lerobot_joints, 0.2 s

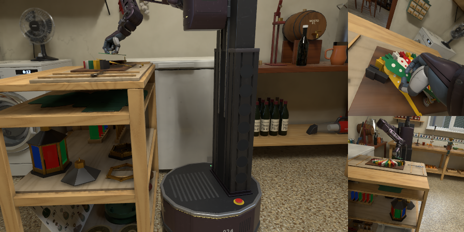R joints 108 30 -133 131 42 -81 153, 455 -109 911, 18 14 -97, 82 -57 7, 5, tips 15 26 90, 15 49 92, 5 36 58, -8 35 51, -17 33 47. Torso joints 652. Base. Camera 395 1126 944, -18 -95 -27, -98 19 -2
{"j1.pos": 108.3, "j2.pos": 29.6, "j3.pos": -133.3, "j4.pos": 131.1, "j5.pos": 42.4, "j6.pos": -80.8, "j7.pos": 152.8, "grip.pos": 6, "thumb_x.pos": 14.7, "thumb_y.pos": 25.5, "thumb_z.pos": 90.3, "index_x.pos": 15.2, "index_y.pos": 48.9, "index_z.pos": 92.0, "middle_x.pos": 5.0, "middle_y.pos": 36.5, "middle_z.pos": 57.9, "ring_x.pos": -7.8, "ring_y.pos": 34.6, "ring_z.pos": 51.4, "little_x.pos": -17.4, "little_y.pos": 33.2, "little_z.pos": 46.5, "t1.pos": 652.0, "forward.pos": 0.0, "left.pos": 0.0, "turn_left.pos": 0.0}

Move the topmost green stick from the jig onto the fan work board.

{"j1.pos": 109.6, "j2.pos": 30.1, "j3.pos": -132.7, "j4.pos": 131.8, "j5.pos": 43.9, "j6.pos": -80.9, "j7.pos": 151.8, "grip.pos": 2, "thumb_x.pos": 14.6, "thumb_y.pos": 26.4, "thumb_z.pos": 89.7, "index_x.pos": 15.2, "index_y.pos": 47.0, "index_z.pos": 90.4, "middle_x.pos": 5.0, "middle_y.pos": 36.5, "middle_z.pos": 57.9, "ring_x.pos": -7.9, "ring_y.pos": 34.2, "ring_z.pos": 51.9, "little_x.pos": -17.2, "little_y.pos": 33.2, "little_z.pos": 46.4, "t1.pos": 652.0, "forward.pos": 0.0, "left.pos": -0.1, "turn_left.pos": 0.0}
